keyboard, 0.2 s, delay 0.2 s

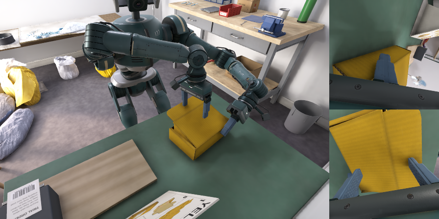R 111 460 517, 6 100 -7, -63 10 77, 96. L 222 525 450, -61 60 -53, -48 -80 -35, 0. Base. Camera 580, -1 67 74, 100 1 0

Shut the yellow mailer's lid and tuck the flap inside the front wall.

R> a1 f7 w10 k1 l1 z14
